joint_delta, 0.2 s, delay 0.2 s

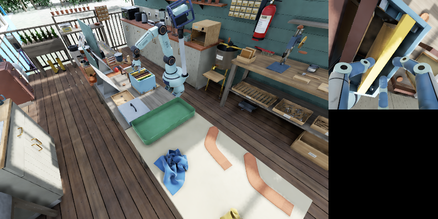R joints 6 -1 110 -9 59 90, 380 -74 191, 0 -15 -99, -2 -99 15, 42, tips 0 -27 147, 25 15 147, -26 15 147. Torso joints 172. Base. Camera 1000 1306 984, -41 -58 -70, -79 61 -5

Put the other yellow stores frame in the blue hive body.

R473497508427498569499t500500500i499500500m502500501 B500500500
